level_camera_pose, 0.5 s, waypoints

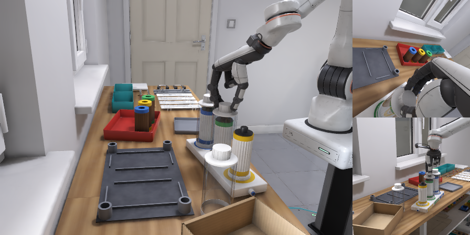R 165 258 881, -1 100 -1, -71 0 70, 34, tips 22 37 176, 35 93 178, 9 93 178, -15 61 79, -31 59 72. Base. Camera 484, 1 33 94, 100 -3 0
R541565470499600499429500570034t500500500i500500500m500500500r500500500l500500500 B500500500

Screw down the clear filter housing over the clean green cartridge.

R541565470500600500517500598019t504532490i497483495m499485494l501500500
